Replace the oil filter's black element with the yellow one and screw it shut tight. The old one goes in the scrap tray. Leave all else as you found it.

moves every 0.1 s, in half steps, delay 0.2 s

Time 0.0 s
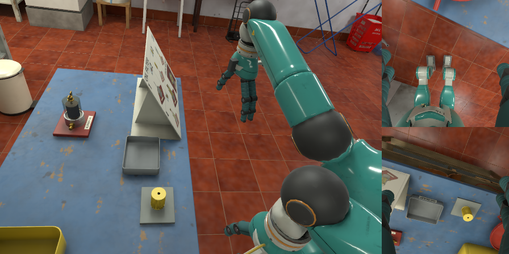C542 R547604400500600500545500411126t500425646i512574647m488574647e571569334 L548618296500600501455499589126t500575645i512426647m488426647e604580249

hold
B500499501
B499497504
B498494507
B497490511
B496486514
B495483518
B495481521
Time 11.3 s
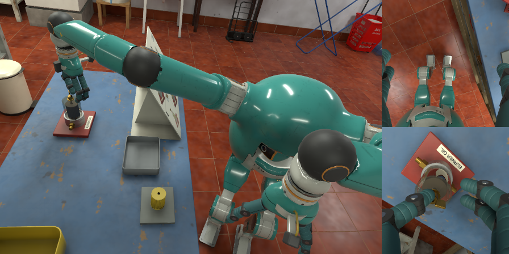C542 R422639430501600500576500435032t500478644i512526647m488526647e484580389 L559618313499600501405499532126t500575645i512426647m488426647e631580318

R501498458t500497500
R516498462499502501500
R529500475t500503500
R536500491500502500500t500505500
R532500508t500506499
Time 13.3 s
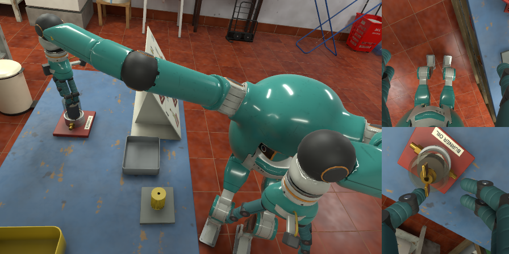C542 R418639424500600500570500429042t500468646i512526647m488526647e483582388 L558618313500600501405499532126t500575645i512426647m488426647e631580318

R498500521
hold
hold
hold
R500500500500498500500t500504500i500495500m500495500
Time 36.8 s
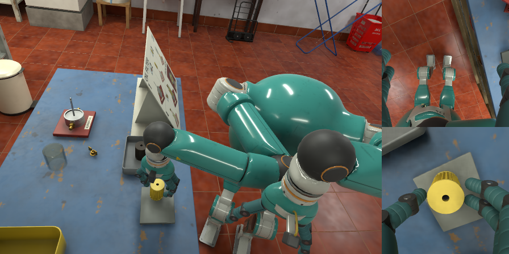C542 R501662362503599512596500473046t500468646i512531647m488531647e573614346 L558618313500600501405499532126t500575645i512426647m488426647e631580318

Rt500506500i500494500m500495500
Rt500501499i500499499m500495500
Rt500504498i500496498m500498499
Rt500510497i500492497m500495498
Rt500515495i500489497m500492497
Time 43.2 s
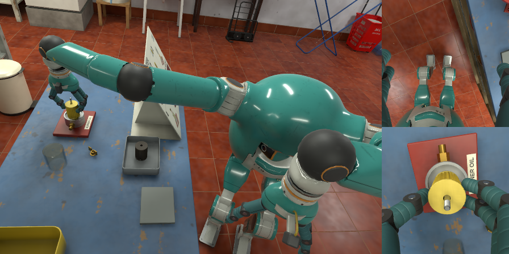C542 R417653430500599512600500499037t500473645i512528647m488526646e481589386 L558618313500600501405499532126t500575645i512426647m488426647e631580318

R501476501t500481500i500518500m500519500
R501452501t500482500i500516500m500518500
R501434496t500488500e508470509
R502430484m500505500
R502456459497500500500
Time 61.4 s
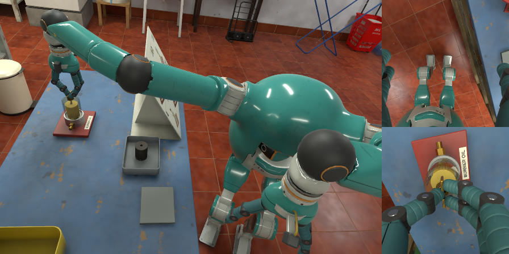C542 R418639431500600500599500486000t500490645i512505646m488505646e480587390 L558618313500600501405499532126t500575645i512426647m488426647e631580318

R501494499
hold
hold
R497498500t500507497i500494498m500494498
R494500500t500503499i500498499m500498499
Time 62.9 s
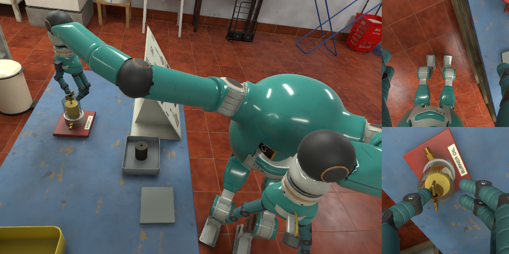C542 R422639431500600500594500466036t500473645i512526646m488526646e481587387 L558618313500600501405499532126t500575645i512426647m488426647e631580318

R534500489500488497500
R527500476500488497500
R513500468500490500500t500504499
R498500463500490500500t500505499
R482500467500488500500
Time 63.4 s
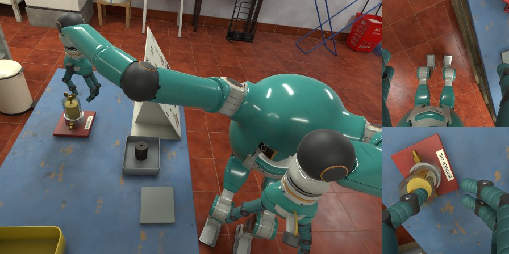C542 R429639430500600500597500475040t500469646i512527646m488527646e485586382 L558618313500600501405499532126t500575645i512426647m488426647e631580318

R471500478500488500500
R465502495500488500500
R463502511500488500500t500498501
R471502525500490500500t500496501
R481502535500490500500
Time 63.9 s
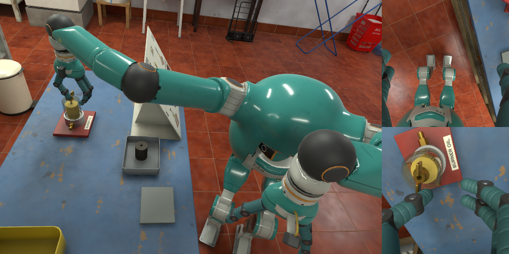C542 R424638425500600500599500485033t500476644i512527646m488527646e485586381 L558618313499600501405499532126t500575645i512426647m488426647e631580318

R496502540500490500500t500494502
R512502541500490500500t500494501
R528500534500490500500t500496501
R536500521500490500500
R538498502500490500500t500502500
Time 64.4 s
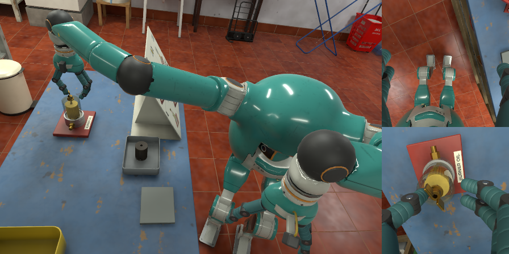C542 R421639432500600500600500495040t500470646i512527646m488527646e481586389 L558618313500600501405499532126t500575645i512426647m488426647e631580318

R534500487500490500500t500504499
R523500475500490500500t500506499
R512500466500488500500t500506499
R494500465499488499500t500506499
R478500468499488499500
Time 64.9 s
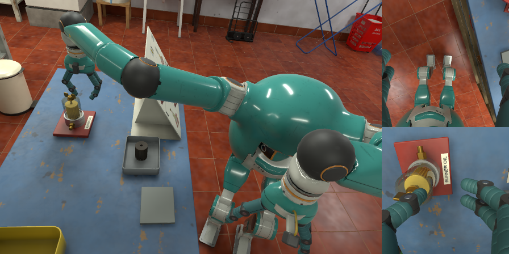C542 R429639433499600500600501504042t500468646i512527646m488527646e485584383 L558618313500600501405499532126t500575645i512426647m488426647e631580318

R468500481500488500500
R463502496500488500500
R466502513500490500500t500497501
R471502528500490500500t500495501
R485502536500490500500t500494501
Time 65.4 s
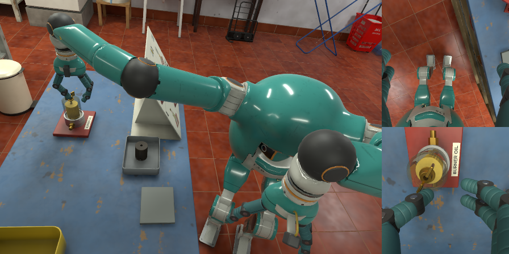C542 R423639427500600500599500516033t500477644i512527646m488527646e484585384 L559618313499600501405499532126t500575645i512426647m488426647e631580318

R499502542500490500500t500493501
R513500540501490501500
R528500532501490501500
R535500516500490500500
R537500501500490500500t500504500
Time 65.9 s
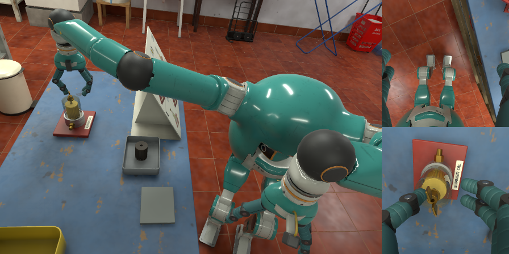C542 R421639435500600500597500525042t500468646i512527646m488527646e481584391 L558618313500600501405499532126t500575645i512426647m488426647e631580318

R530500485501490499500
R522498471501488499500t500506499
R506500463500488500500t500506499
R491500464499488499500
R475500471499488499500
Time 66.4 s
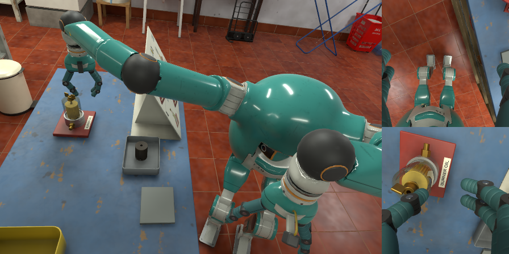C542 R429639435500600501594500534040t500470646i512527646m488527646e485582385 L558618313500600501405499532126t500575645i512426647m488426647e631580318

R465502484500490500500
R462502501500490500500t500497500
R464502515500488500500t500495501
R473502529500488500500t500494501
R485502539500490500500t500494501
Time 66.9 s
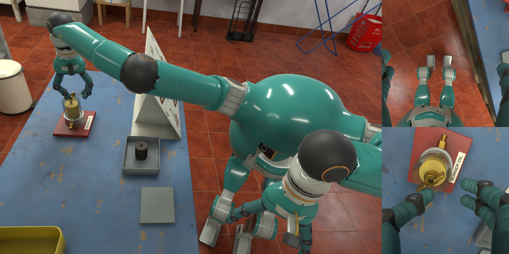C542 R423639429500600500590500544033t500477644i512527646m488527646e484583386 L559618313499600501405499532126t500575645i512426647m488426647e631580318

R502500542501490501500t500496501
R516500540501490501500
R529500527500490500500
R535500513500490500500t500503499
R535500496500490500500t500505499
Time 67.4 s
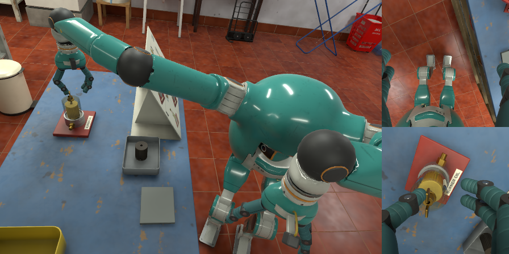C542 R421639438500600500585500553042t500467646i512527646m488527646e480583393 L558618313500600501405499532126t500575645i512426647m488426647e631580318

R530500482500490500500t500506499
R518500469500490500500t500506499
R502500462500488500500t500504500
R485500464501488499500
R472500474501488499500
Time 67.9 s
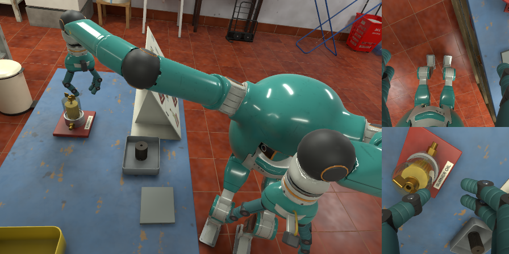C542 R428639435499600500579501562036t500474645i512527646m488527646e484580387 L558618313500600501405499532126t500575645i512426647m488426647e631580318

R465502489499488499500t500497501
R462502504497490500500t500495501
R464502518500490500500t500493501
R471502531501490501500t500493501
R485502536501492501500
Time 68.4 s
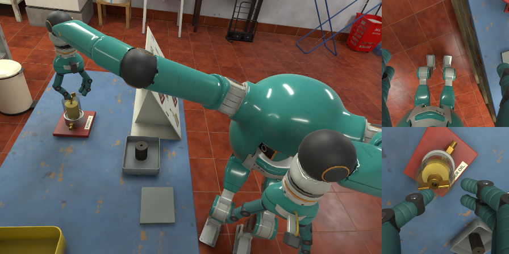C542 R421639432501600500572500570034t500476645i512527646m488527646e483582390 L559618313499600501405499532126t500575645i512426647m488426647e631580318

R497500531500494500500t500498500
R501498504500496500500
R500500477t500502499
R498500463t500503499
R496500467t500503500
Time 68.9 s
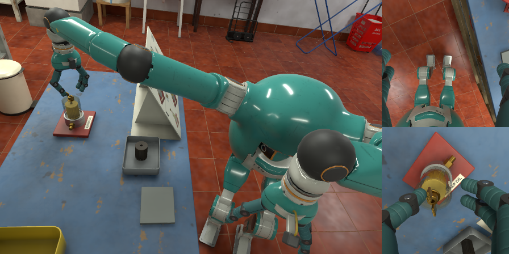C542 R418639436500600500567500574042t500468646i512527646m488527646e479582396 L558618313500600501405499532126t500575645i512426647m488426647e631580318

R498500480
hold
hold
hold
R500500500500502500500t500505500i500495500m500496500
R501500501500506500500
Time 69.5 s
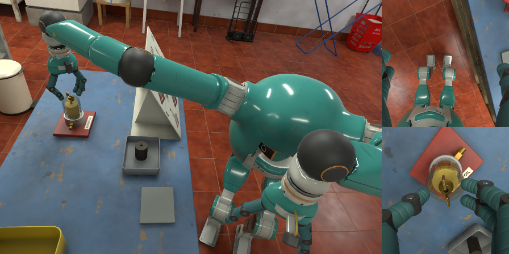C542 R417639430500600500567500574038t500472646i512527646m488527646e481582392 L558618313500600501405499532126t500575645i512426647m488426647e631580318

R501502501500508500500t500505500i500495500m500496500
R500502500500508500500t500505500i500495500m500496500
R500500500500506500500t500505500i500495500m500496500
R500500500500506500500t500505500i500495500m500496500
R500500500500508500500t500505500i500495500m500496500
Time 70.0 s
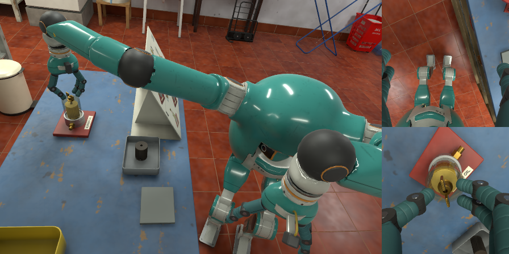C542 R417640431500600500571500570025t500479646i512520646m488522646e481583392 L558618313500600501405499532126t500575645i512426647m488426647e631580318

R500500500500510500500t500505500i500495500m500496500
R500500500500510500500t500505500i500495500m500496500
R500500500500512500500t500505500i500495500m500496500
R500500500500518500500t500505500i500495500m500496500
R500500500500528500500t500505500i500495500m500496500
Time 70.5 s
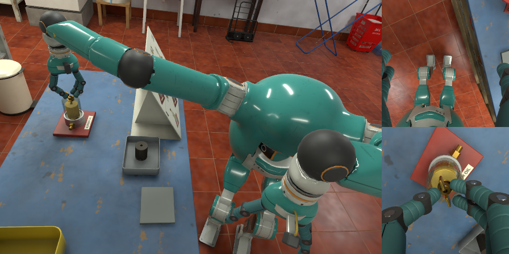C542 R418640431500600500577500564011t500486646i512513647m488516646e481583392 L558618313500600501405499532126t500575645i512426647m488426647e631580318

R500500500500550500500t500505500i500495500m500496500
R501500499500574500500t500500499i500495500m500501500
R501500499500584500500t500506497i500497498m500496498
R501500499500586500500t500515492i500492495m500488495
R500500500501586501500t500523488i500487492m500481492
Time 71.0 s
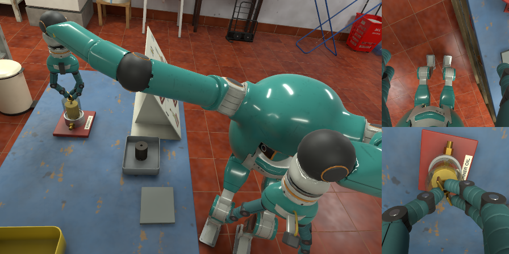C542 R418639431501600500597499523005t500489646i512506647m488515647e480585391 L558618313500600501405499532126t500575645i512426647m488426647e631580318

R500500500500586500500t500524486i500485492m500480491
R500500500500586500500t500522488i500484492m500482492
R500498500499586501500
R500498500500582503500
R500500500500576500500t500522487i500486492
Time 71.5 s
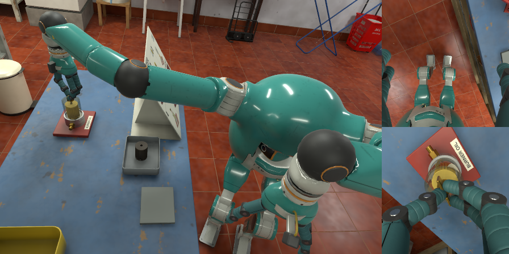C542 R417640430501600500584500446000t500493645i512505645m488512646e479590390 L558618313500600501405499532126t500575645i512426647m488426647e631580318

R501500499500564500500
R501500499499552501500
R501500499499532501500
Ri500487493m500478491
hold
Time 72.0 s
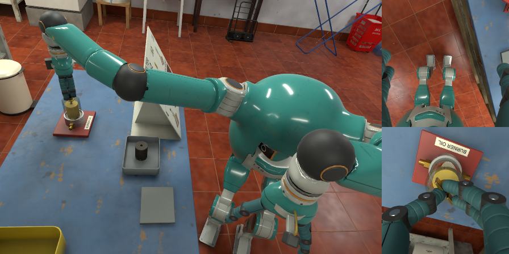C542 R417640431500600500542500409001t500492645i512505645m488515647e478592389 L558618313500600501405499532126t500575645i512426647m488426647e631580318

hold
R501498499t500512495i500493497m500488496
R501496499t500499500i500500499m500499500
Rt500499500i500502500m500501500
Rt500498499i500504500m500502499
Rt500498499i500505501m500503499
R503494500t500492499i500511501m500507499
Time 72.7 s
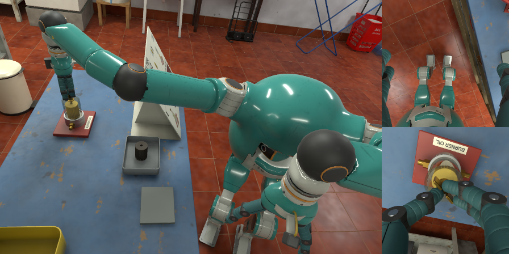C542 R417639430500600499540499408006t500489646i512505645m488517647e478592389 L558618313500600501405499532126t500575645i512426647m488426647e631580318

R503472500t500481500i500519502m500515500
R508448500t500477500i500522501m500517500
R537436498t500485500i500517501m500510500e524454488
R567434494t500494500i500510500m500503500e545442466
R589442495m500499500e550454451
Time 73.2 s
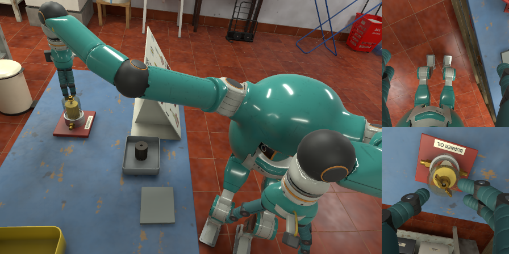C542 R419632431500600500539500408044t500468645i512526647m488533647e479590390 L558618313500600501405499532126t500575645i512426647m488426647e631580318

R595454495e553464449
R576470496501500499500e550460463
R552480497e537470478
R527490499
hold
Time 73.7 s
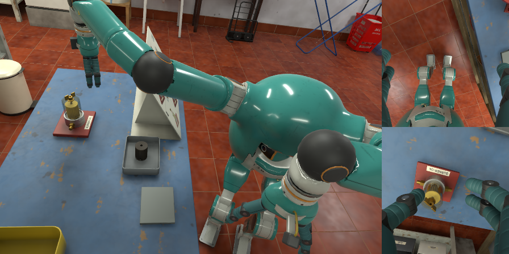C542 R439619429499600500539500408051t500465645i512533647m488533647e492577379 L558618313500600501405499532126t500575645i512426647m488426647e631580318

hold
hold
hold
hold
hold
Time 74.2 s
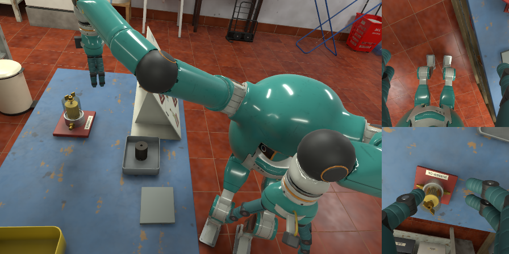C542 R443618429500600500539500408051t500465645i512533647m488533647e494575378 L558618313500600501405499532126t500575645i512426647m488426647e631580318

hold
hold
hold
hold
hold
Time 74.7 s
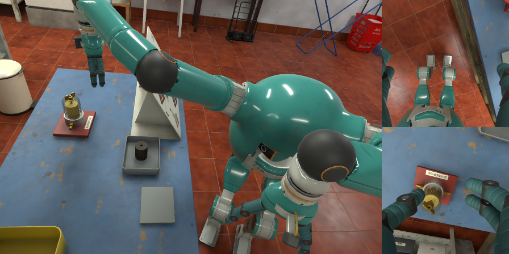C542 R442618429500600500539500408051t500465645i512533647m488533647e494575378 L558618313500600501405499532126t500575645i512426647m488426647e631580318

done
